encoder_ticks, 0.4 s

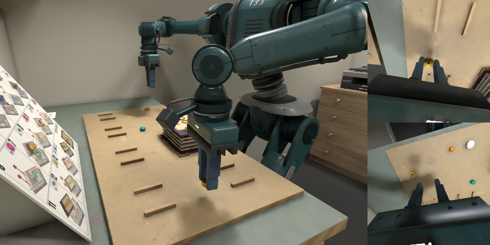R joints 95 66 -100 125 -92 84 -121, 367 -258 943, 1 0 -100, 0 100 0, 30. L joints 82 62 -98 97 -96 75 28, 459 338 859, 0 -1 -100, -13 -99 0, 23. Torso joints 396. Base. Camera 664 649 1097, -42 -85 -32, -90 45 -1
3133,2795,907,3470,1005,3008,674,30,2979,2751,932,3148,960,2902,2371,23,396,0,0,2048

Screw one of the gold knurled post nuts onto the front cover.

3135,2795,909,3470,1008,3011,674,30,3006,2692,952,3263,952,2962,2901,14,394,0,0,2048
